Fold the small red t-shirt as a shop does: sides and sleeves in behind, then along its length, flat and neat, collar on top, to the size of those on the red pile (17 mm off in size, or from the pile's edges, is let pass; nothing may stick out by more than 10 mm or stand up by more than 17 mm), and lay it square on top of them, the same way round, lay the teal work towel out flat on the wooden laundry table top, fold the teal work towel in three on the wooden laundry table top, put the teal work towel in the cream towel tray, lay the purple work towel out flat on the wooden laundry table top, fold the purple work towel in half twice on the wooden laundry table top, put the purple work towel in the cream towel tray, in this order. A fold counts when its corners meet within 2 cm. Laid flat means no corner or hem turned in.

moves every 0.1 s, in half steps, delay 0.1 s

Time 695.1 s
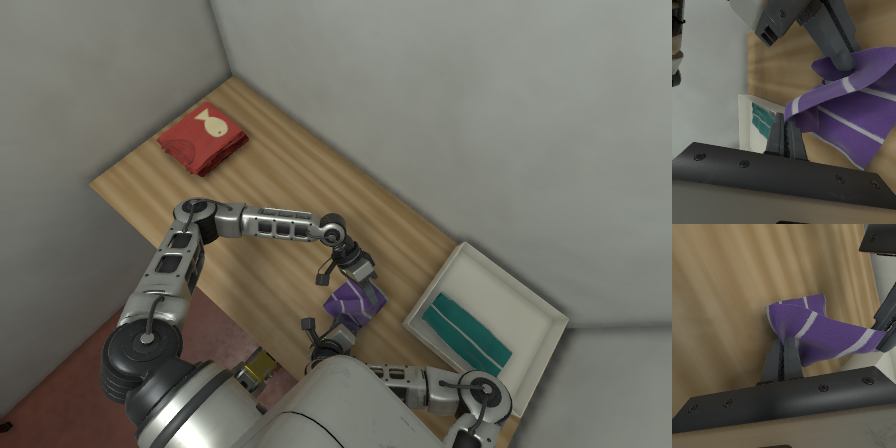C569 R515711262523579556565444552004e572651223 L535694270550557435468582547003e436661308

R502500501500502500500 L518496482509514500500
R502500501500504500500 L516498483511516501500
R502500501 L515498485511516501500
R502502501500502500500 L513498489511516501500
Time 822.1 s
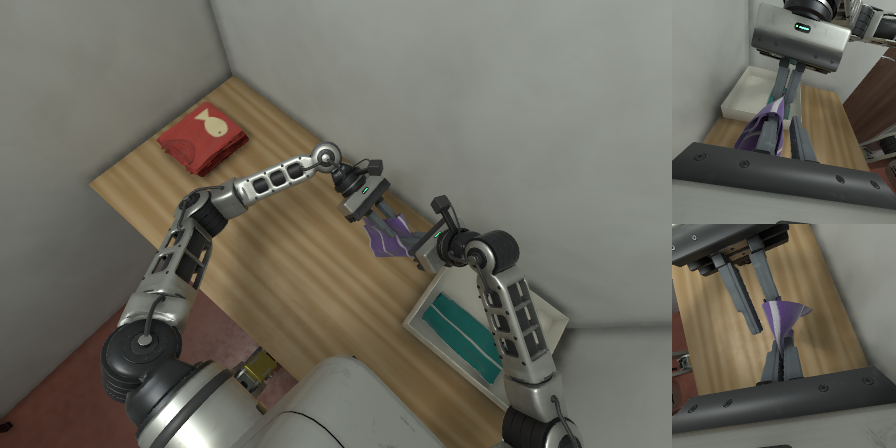C569 R548662302464586537573500569004e585633215 L541657304572536441437500423018e438657310

L484500514
L480498517
L475494521
L473492522
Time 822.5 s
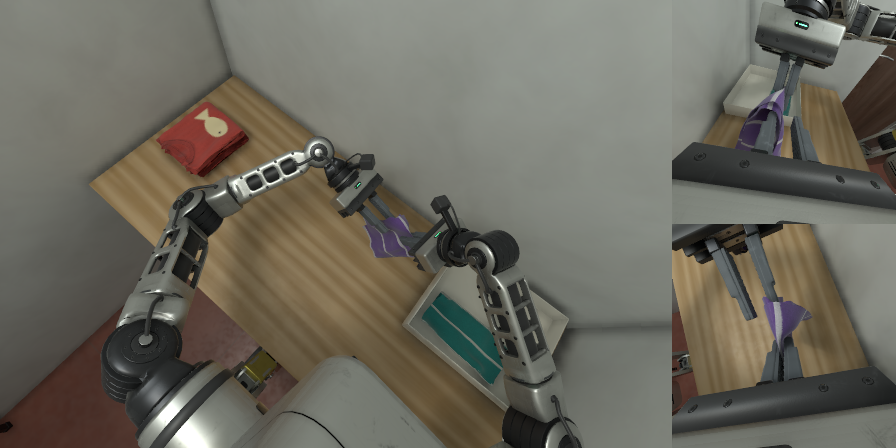C569 R548662302464586537573500569004e585633215 L537657308572536441437500423021e435657311

L470494523499500497500
L469498524497500496500
R500500500499500497500 L474502520
R501502498497498496500 L481504515
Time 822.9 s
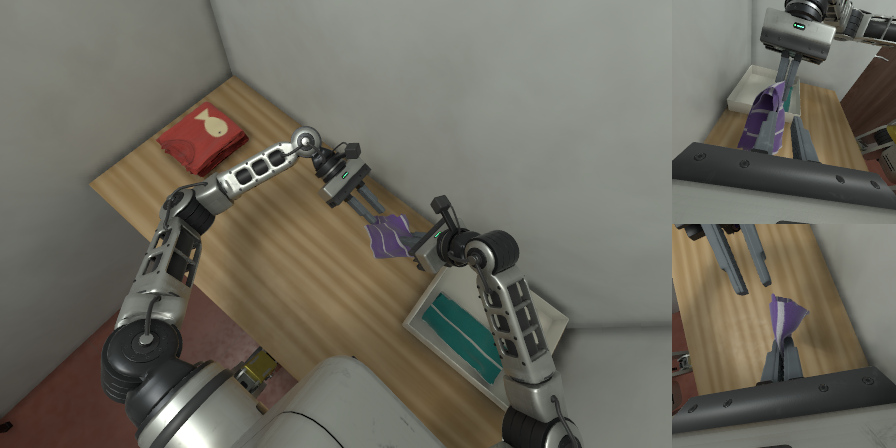C569 R547662302464586537573500569004e585633215 L532656312573535441437500423021e431656311

R501502498497498496500 L482506513
R502502501496498495500 L481508515
R502502501497498494500 L478510516
R503502499495498493500 L477512517
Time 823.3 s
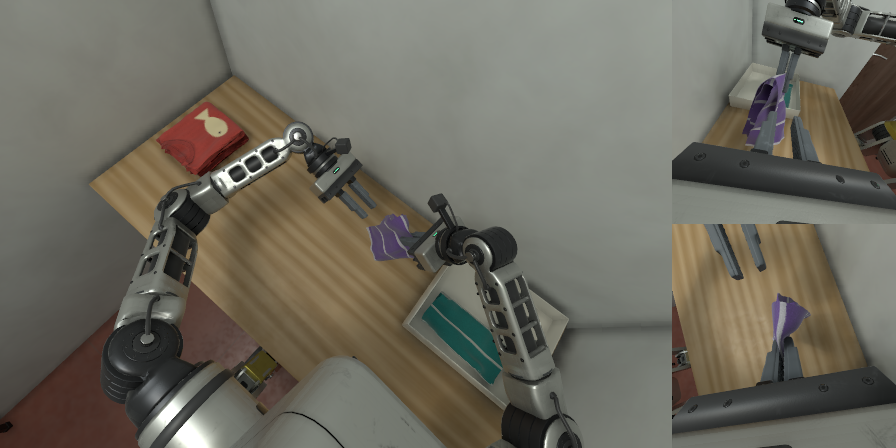C569 R548663302467588535572500570004e584632216 L527657315573534440437500423021e428656310

R503502499495498493500 L477516517
R502502501495498493500 L480518517
R503504499493498492500 L481520515
R504504500493498492500 L482522513
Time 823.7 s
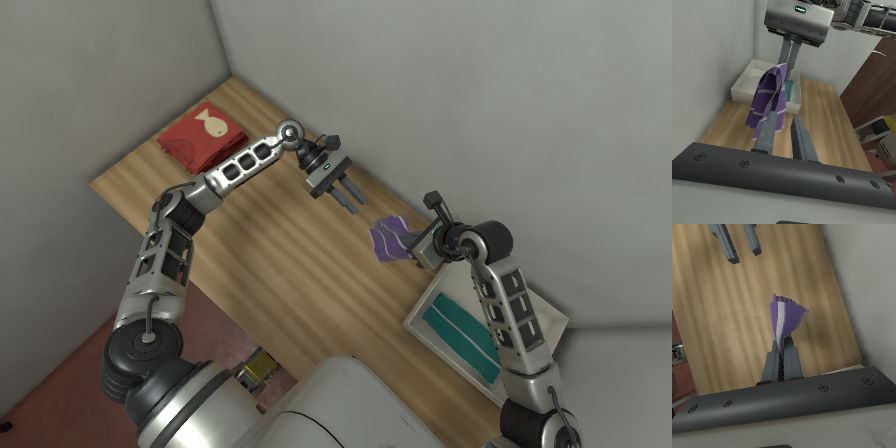C569 R548663302471591531571499571004e583630218 L523661319573534440437500423021e426656310

R504502500493498492500 L485528512
R503502499491498491500 L485534510500500500503
R503504499491498491500 L486540509498502499500
R502504501491498491500 L486544509
